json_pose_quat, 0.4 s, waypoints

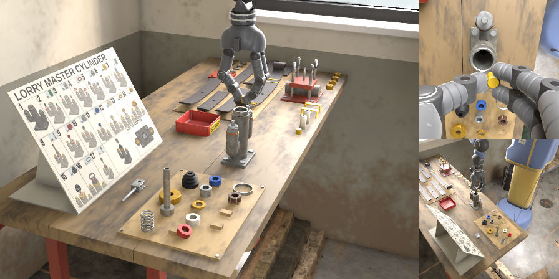R 722 -148 191, -4 -1 -100, -93 36 4, 4, tips 0 -13 176, 15 13 177, -15 14 178. Base. Camera 775 1106 629, 2 -91 -41, -100 -3 2
{"arm": {"position": [0.722, -0.148, 0.191], "rotation": [0.020, 0.566, -0.824, -0.008], "gripper": 0.004, "thumb": [0.000, -0.013, 0.176], "index": [0.015, 0.013, 0.177], "middle": [-0.015, 0.014, 0.178]}, "base": [0.000, 0.000, 0.000]}

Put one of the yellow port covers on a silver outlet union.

{"arm": {"position": [0.749, -0.116, 0.165], "rotation": [0.021, 0.563, -0.826, -0.009], "gripper": 0.000, "thumb": [0.000, -0.010, 0.175], "index": [0.015, 0.011, 0.177], "middle": [-0.015, 0.011, 0.177]}}
